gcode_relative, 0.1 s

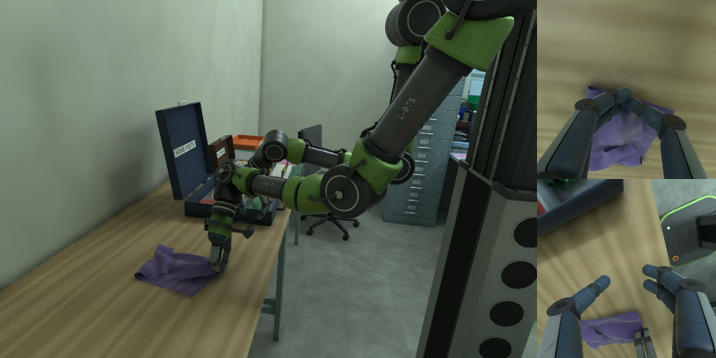R 485 -194 923, 0 0 -100, -95 31 0, 44, tips 0 -31 146, 12 30 147, -12 30 147. L 526 30 857, 7 -1 -100, 4 100 0, 0, tips 0 5 142, 12 -1 145, -12 -7 144. Base. Camera 291 768 1356, 14 -94 -31, -99 -16 5

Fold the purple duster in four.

T2 G91 G1 X3.4 Y2.8 Z0.8 A0.0 B0.0 C-1.3 S0.0
